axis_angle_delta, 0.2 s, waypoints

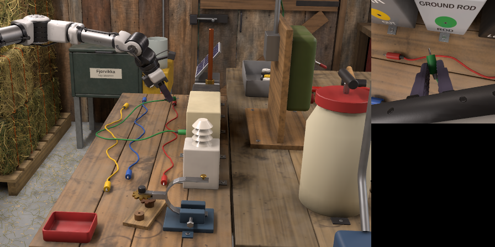R 835 296 64, 47 17 -87, 33 -94 0, 15. Camera 917 -1412 605, -1 94 -35, 100 2 1

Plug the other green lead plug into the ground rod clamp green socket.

position: 2.6 -0.1 -0.6; rotation: -0.01 -0.02 -1.00 14.9; gripper: 0.0
